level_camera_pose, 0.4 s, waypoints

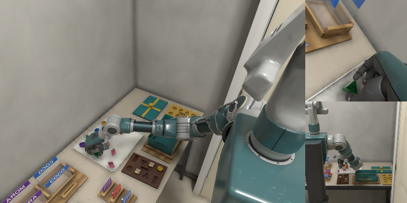R -252 802 575, 0 100 0, -100 0 2, 16, tips 15 25 124, 15 68 125, 6 43 74, -10 40 66, -21 39 60. Base. Camera 1628, 2 63 78, 100 -4 0
R437701394500600500400500502016t500500500i500500500m500500500r500500500l500500500 B500500500

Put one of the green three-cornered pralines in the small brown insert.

R437701394500600500400500502009t500506499i501494499m500500499l500500499
